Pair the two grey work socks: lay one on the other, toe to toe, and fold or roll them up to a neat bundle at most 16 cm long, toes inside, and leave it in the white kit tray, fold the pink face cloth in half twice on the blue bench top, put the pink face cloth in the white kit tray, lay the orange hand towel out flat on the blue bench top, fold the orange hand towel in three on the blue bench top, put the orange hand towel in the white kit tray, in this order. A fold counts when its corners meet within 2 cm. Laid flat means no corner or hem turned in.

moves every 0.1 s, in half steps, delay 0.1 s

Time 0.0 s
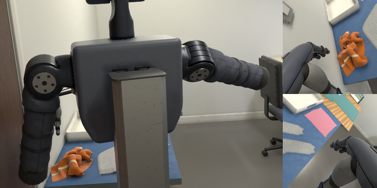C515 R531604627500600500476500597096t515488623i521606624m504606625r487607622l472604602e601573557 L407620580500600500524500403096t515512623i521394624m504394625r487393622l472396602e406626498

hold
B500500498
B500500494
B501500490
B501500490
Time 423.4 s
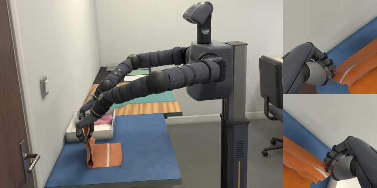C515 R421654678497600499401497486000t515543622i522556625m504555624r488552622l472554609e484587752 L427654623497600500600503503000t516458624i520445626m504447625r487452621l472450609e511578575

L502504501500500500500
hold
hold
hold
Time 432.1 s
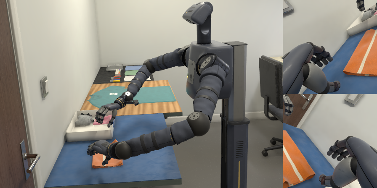C515 R442659693461582457442443443050t515514624i521579626m504579626r488580622l473582609e507599792 L444667604461582541559557443050t515486624i521421625m504421625r488421621l472418609e549616557

R522498474509528489500 L521492524493470489500
R522498474510528487500 L521492524491470488500
R520498477509526489500 L518492525492472490500
R516500481508522491500 L513490521495476493500
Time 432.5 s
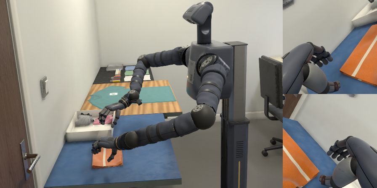C515 R447658688461587471426451453050t515514624i521579626m504579626r488580622l473582609e499592784 L449666609460588527575548455050t515486624i521421625m504421625r488421621l472418609e550603551

R512500484507518492500e473486463 L512492519495480493500
R512498484507518492500e475486464 L513496514493482491500
R514498480508520486500 L510500518493478489500
R516502477512522479500 L509500524491474483500
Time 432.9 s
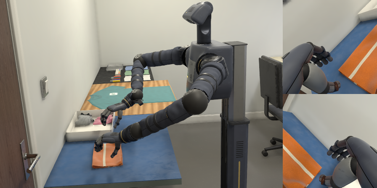C515 R450659685464592481416460462050t515514624i521579626m504579626r488580622l473582609e493590776 L451664613462591518584542466050t515486624i521421625m504421625r488421621l472418609e541589551

R512506479512522475500 L503502527491476481500
R507508483512518472500 L494504529491480481500
R504510489511512469500e486490476 L487504530492484482500e447474536
R501512491510510467500e484472465 L483504529495488481500e453486533
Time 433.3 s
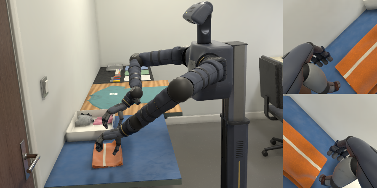C515 R452661681483598494406482472050t515514624i521579626m504579626r488580622l473582609e488587767 L451665618474596507594527479050t515486624i521421625m504421625r488421621l472418609e529580558

R501516494510508467500 L481506528495490481500e454488535
R499516495510506467500 L479504527497492482500e455490536
R497526498509504466500 L477508528499494481500e461496535
R494532503509504466500 L474508529501494482500e463500536
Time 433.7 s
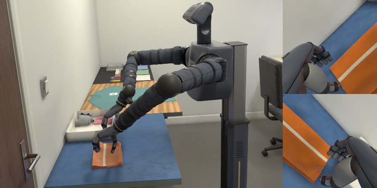C515 R453665681508600501403509476050t515514624i521579626m504579626r488580622l472582609e485582760 L446667624487599504598513484050t515486624i521421625m504421625r488421621l472418609e519578566

R494538506508502470500 L478510526503496483500e471500529
R497536505504500477500 L481508521504498486500e477500524
R501536503505500484500 L487504514504500493500
R502534501503500490500 L493502508502500497500
